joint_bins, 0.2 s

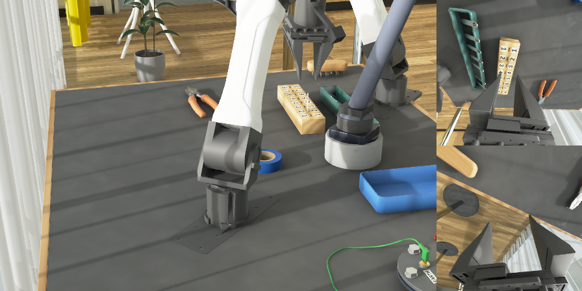R joints 0 26 71 84 90 3, 399 -297 127, -2 0 -100, 6 100 0, 75. L joints 77 32 65 79 96 30, 143 -82 110, 12 -4 -99, 73 69 5, 30. Camera -467 1007 525, 55 -72 -42, -80 -60 -2

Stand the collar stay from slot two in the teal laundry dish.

128 128 128 128 128 128 255 130 131 125 129 128 128 102
